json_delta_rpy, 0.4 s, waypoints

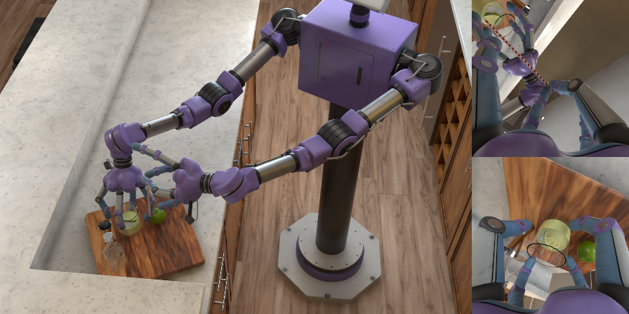R 852 -372 98, 35 20 -92, -50 87 0, 105, tips 0 -63 179, 62 0 179, 0 62 179, -63 0 179. L 827 -254 333, 28 -94 -19, 96 28 3, 1, tips 0 11 179, 122 0 174, 0 -10 179, -122 0 174. Camera 1589 645 1605, -55 -42 -72, -57 82 -4

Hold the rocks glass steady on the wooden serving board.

{"right": {"position": {"x": 0.9, "y": 0.5, "z": -5.0}, "rotation": {"roll": 0.0, "pitch": -0.1, "yaw": 0.0}, "grip": 0.53, "thumb": {"thumb_x": 0.0, "thumb_y": 2.4, "thumb_z": 0.0}, "index": {"index_x": -2.4, "index_y": 0.0, "index_z": 0.0}, "middle": {"middle_x": 0.0, "middle_y": -2.4, "middle_z": 0.0}, "ring": {"ring_x": 2.3, "ring_y": 0.0, "ring_z": 0.0}}, "left": {"position": {"x": 0.1, "y": 0.1, "z": 0.1}, "rotation": {"roll": -0.1, "pitch": -0.1, "yaw": -0.1}, "grip": 0.00, "thumb": {"thumb_x": 0.0, "thumb_y": -5.3, "thumb_z": -2.8}, "index": {"index_x": 0.1, "index_y": 0.0, "index_z": 0.0}, "middle": {"middle_x": 0.0, "middle_y": 8.2, "middle_z": -5.0}, "ring": {"ring_x": -0.1, "ring_y": 0.0, "ring_z": 0.0}}}
